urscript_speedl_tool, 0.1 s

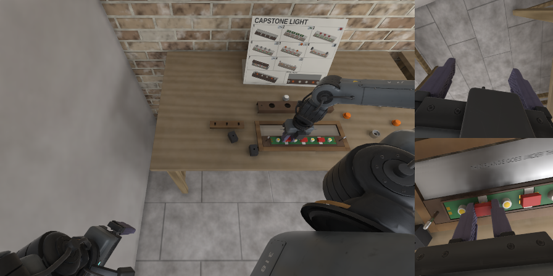R 351 694 351, 1 100 0, 100 -1 0, 27. L -216 491 -47, 0 100 0, 45 0 89, 94. Base. Head -52 63. Camera 1568, 0 89 45, 100 0 0

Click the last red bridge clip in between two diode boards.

speedl(in_tool([0.000, 0.000, 0.000, 0.00, 0.00, 0.00]), a=5) # right
rq_move(255) # right
speedl(in_tool([0.000, 0.000, 0.000, 0.00, 0.00, 0.00]), a=5) # left
rq_move(0) # left
set_base([0.000, 0.000, 0.00])
set_head([0.00, 0.00])
